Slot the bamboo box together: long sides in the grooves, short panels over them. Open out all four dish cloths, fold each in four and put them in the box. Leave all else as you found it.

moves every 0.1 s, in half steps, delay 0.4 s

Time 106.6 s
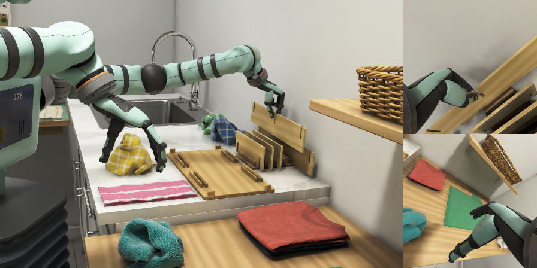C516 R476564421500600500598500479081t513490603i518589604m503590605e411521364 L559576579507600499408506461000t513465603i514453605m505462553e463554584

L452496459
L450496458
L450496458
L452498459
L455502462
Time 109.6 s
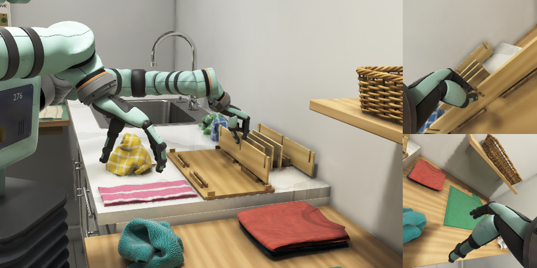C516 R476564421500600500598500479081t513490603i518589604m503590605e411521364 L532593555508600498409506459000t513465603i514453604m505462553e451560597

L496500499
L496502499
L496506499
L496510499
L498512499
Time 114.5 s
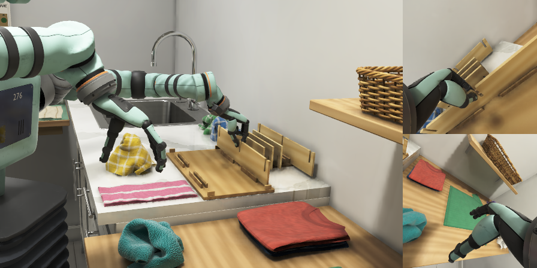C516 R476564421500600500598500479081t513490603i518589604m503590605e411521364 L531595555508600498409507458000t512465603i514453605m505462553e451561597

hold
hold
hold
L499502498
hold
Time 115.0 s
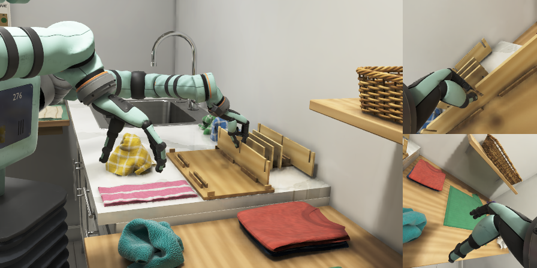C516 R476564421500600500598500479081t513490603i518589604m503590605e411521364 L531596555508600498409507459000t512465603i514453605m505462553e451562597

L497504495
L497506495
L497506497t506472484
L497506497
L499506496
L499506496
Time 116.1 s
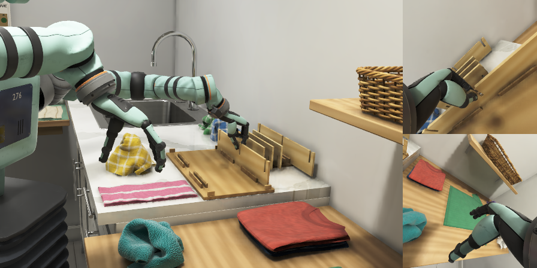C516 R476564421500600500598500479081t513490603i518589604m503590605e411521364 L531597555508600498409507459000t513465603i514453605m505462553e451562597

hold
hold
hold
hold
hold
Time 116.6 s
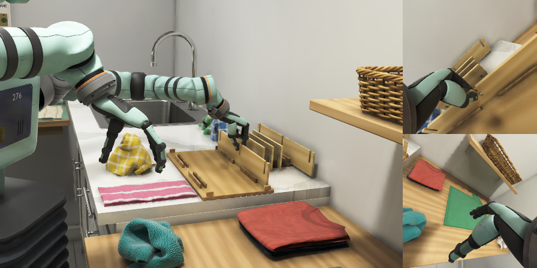C516 R476564421500600500598500479081t513490603i518589604m503590605e411521364 L531598554508600498409507459000t513465603i514453605m505462553e451562596

hold
Lt503485493i503516493
L498502499t499500500i500501500
L498500499t500501500i500499500
L498498501t500501500i500499500
Lt501501500i500498500
L498496501t500502500i500498500
L498494499t500503500i500497500
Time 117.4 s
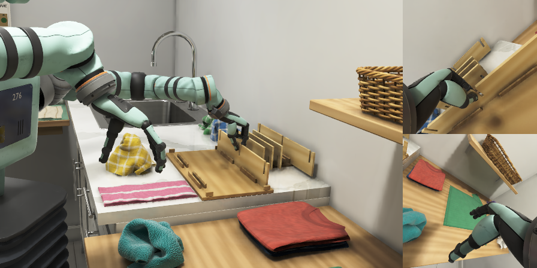C516 R476564421500600500598500479081t513490603i518589604m503590605e411521364 L531598554508600498409506459000t512467603i513451605m505462553e451562596

hold
Lt500504500i500499500m500500502
Lt500504501i499499500m500501506
Lt500504501m500501504
L498488499m500501505
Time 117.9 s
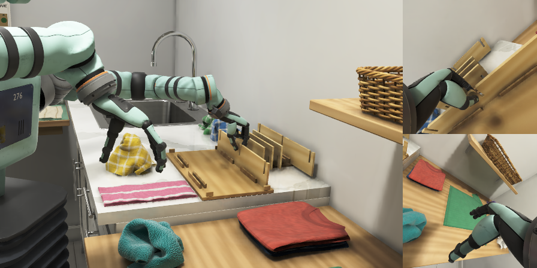C516 R476564421500600500598500479081t513490603i518589604m503590605e411521364 L531597555508600498409506459002t513470603i513448605m505462553e451562596

L496478499i500499500m500499503
L496468499m500499503
L498460499m500500502
L501458504502500499500
L508462509503500497500m500500501
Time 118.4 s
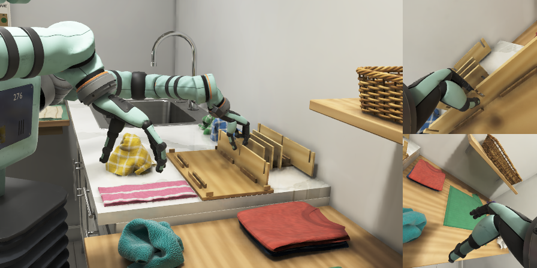C516 R476564421500600500598500479081t513490603i518589604m503590605e411521364 L531596555508600498409506459007t512474604i513447605m505463559e451561596

L521474521505502491500m500500501
L535486535508502486500
L543492546509502484500
L547496547509504482500m500500501
L547496547509504482500e500502500
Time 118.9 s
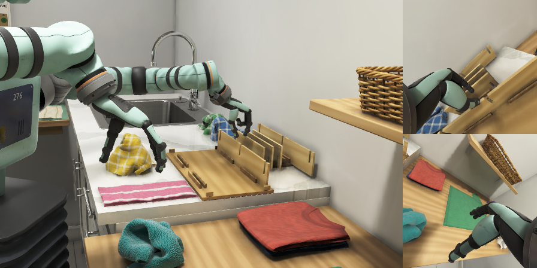C516 R476564421500600500598500479081t513490603i518589604m503590605e411521364 L534587557511599500409510460007t512474604i513446605m505463561e452558596

L547496547511504483500e503504497
L547496547512504481500
L547496547510502480500
L543498544509502482500
L540504535508504486500
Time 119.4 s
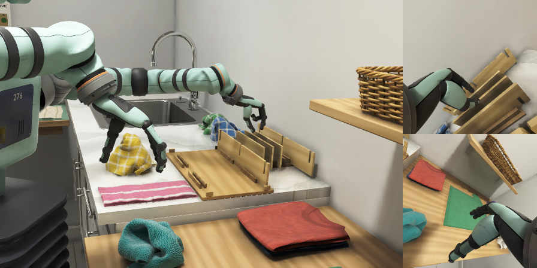C516 R476564421500600500598500479081t513490603i518589604m503590605e411521364 L548586570526596509411527464007t512474604i513446605m505463562e452559596

L531510522505502491500
L522514511
L517518505
L515518505
L512514503
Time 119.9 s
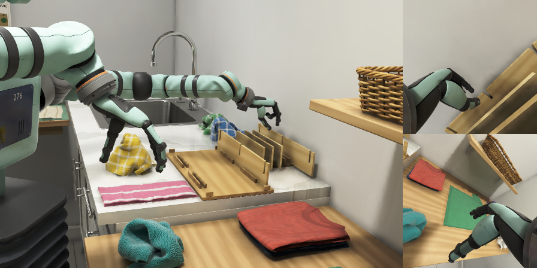C516 R476564421500600500598500479081t513490603i518589604m503590605e411521364 L561587581539591514414541469007t512474604i513446605m505463562e454562594

L508510502
hold
hold
hold
L502500501
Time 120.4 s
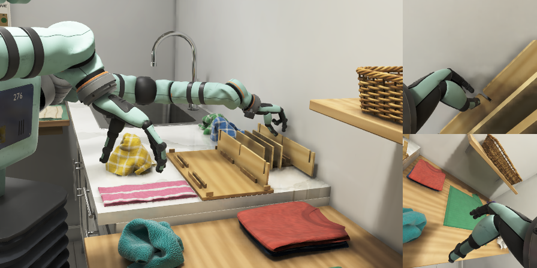C516 R476564421500600500598500479081t513490603i518589604m503590605e411521364 L565592582539591514415542469006t512474604i513448605m506463562e456565591

L502504501i499498501
L502510501i499497501m499500501
L503514503i499496501
L501516502
L501520502
L503518503i499496501
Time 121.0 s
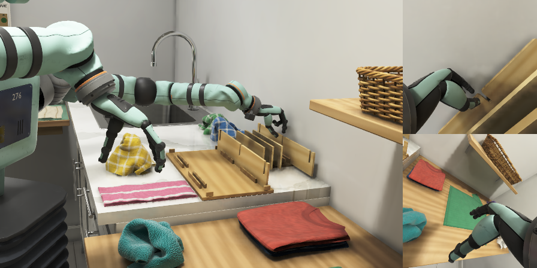C516 R476564421500600500598500479081t513490603i518589604m503590605e411521364 L566593582540590515415543469006t512474604i513448605m505464562e457566590

L501512502i499495501
Lm500499501
hold
Li499495500
L503502503
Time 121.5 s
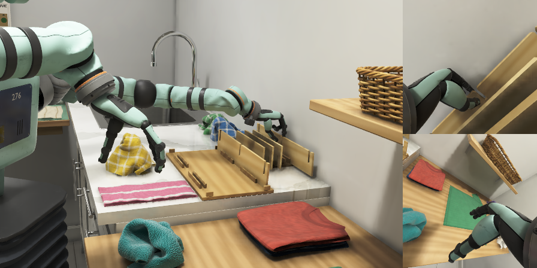C516 R476564420500600500598500479081t513490603i518589604m503590605e411521364 L566597582540590515415543469006t512474604i513448606m505464562e457568589

Li499494500m501499501
hold
Lt500498500i499498501
L501500502498500506500t500495499i500501500m500499500
L501500502495500509500t502485495i502512496m499500498
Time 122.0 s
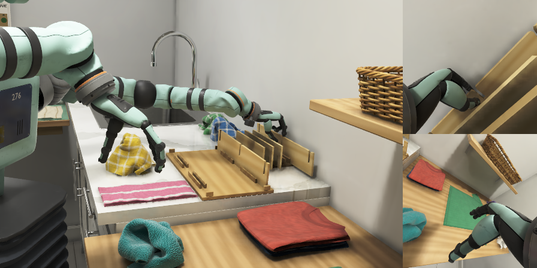C516 R476564420500600500598500479081t513490603i518589604m503590605e411521364 L566597582540590515415543469006t512474604i513448605m505464562e457568589

L501498502494500513500t503475490i504523490m499500497
L499498502493500517500t503478490i504521490m500500497
L499496502492500519500t501486494i502514494m500500497
L498496501492500519500t501488495i501512495m500500497
L498496499494500515500t501491497i502508497
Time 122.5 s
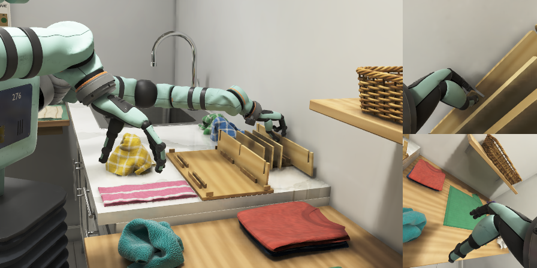C516 R476564421500600500598500479081t513490603i518589604m503590605e411521364 L566597582536593513413538468000t513467603i514453604m505464559e458567589

L498496499497500512500t501494498i501504498m500500498
L498496499498502508500t500497499i500501500m500499498
Lt500498499i500499500
Lt500499500i500497501m500499500
Lt500501500m500499502
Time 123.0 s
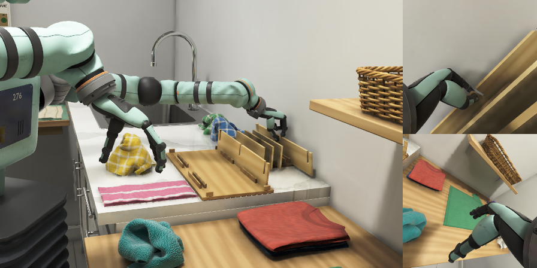C516 R476564421500600500598500479081t513490603i518589604m503590605e411521364 L565597582523597509409524466000t513468603i514454604m505464555e461564585

Lt500497499i500499500m500500503
Lt501487495i501509496
Lt503476489i504519490m500500501
Lt504471484i505524485m500499499
Lt504473485i505524485m500499498
Lt504472485i506526485
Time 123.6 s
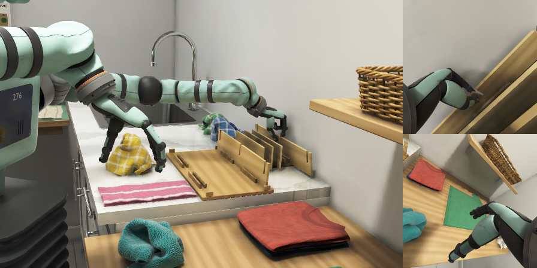C516 R476564421500600500598500479081t513490603i518589604m503590605e411521364 L565597582522597508408523467000t513469604i514453604m505463556e461564585

Lm500499498
hold
Li506526484
hold
L498492499
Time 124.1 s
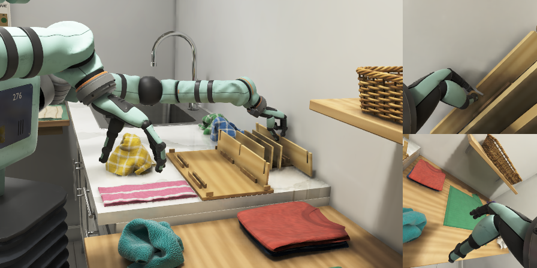C516 R476564421500600500598500479081t513490603i518589604m503590605e411521364 L565597582522597508408523467000t513466603i514454604m506463554e461564585

L498488499
L496482499
L496478499
L496476499
L494476498500498500500
L490474497499498504500
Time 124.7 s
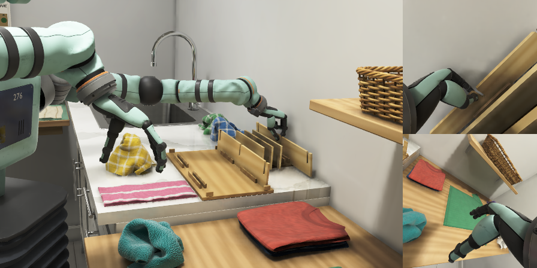C516 R476564421500600500598500479081t513490603i518589604m503590605e411521364 L565596582521597508408523467000t513466603i514454604m506462553e461563585

L489468495496498507500
L487462494494498513500
L487462494494496515500
L487468494496496513500
L489476495497498510500
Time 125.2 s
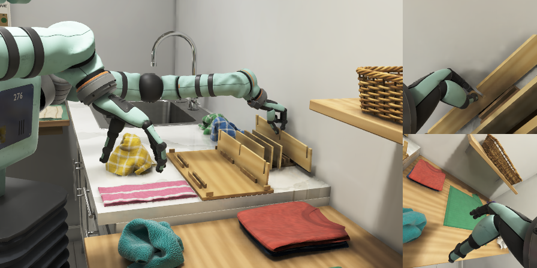C516 R476564421500600500598500479081t513490603i518589604m503590605e411521364 L564590582518598507408519465000t513466603i514454604m506462553e461561585

L492486498
L496492499
hold
hold
L494484498
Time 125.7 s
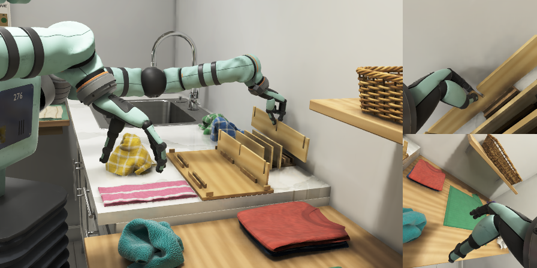C516 R476564421500600500598500479081t513490603i518589604m503590605e411521364 L561584581508600503408509463000t513466603i514454604m506462553e464556583

L492470498
L488458497e502478501
L483452493
L467458484
L450472471
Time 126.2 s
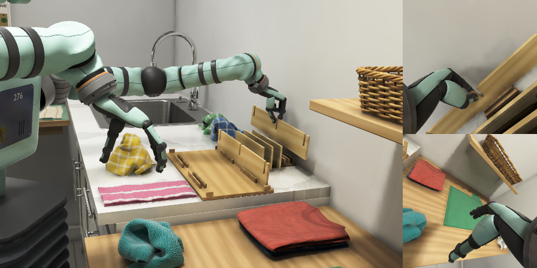C516 R476564421500600500598500479081t513490603i518589604m503590605e411521364 L561581581508600503408509463000t513466603i514454604m506462553e464555583

L438486463498500499500
L431494459498500499500
L428496456
L426496455500502500500
L426496455498502499500
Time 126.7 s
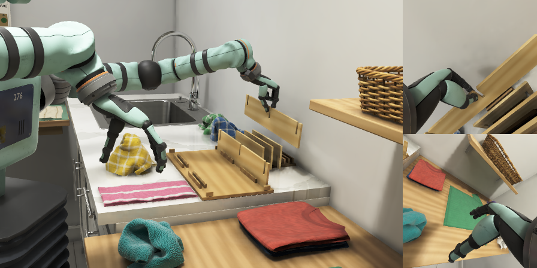C516 R476564421500600500598500479081t513490603i518589604m503590605e411521364 L551573575509600503408510463000t513466603i514454604m506462553e458552591

L426498455
L428498456
L430498454
L431504457500500500500
L433510459
